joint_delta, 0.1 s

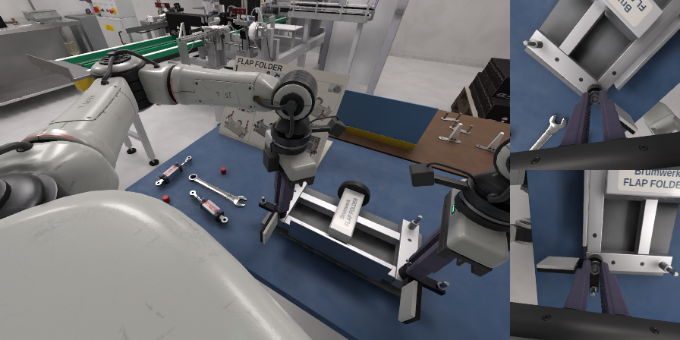R joints 83 14 -77 87 -98 101 -27, 462 -19 90, 0 0 -100, 99 17 0, 16. L joints 93 60 -90 120 -88 91 35, 389 251 90, 0 0 -100, -42 -91 0, 16. Torso joints 357. Base. Camera 126 61 483, 50 54 -67, 73 -68 0

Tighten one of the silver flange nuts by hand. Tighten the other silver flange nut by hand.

R498499502500498502740484 L505501493500501496246484
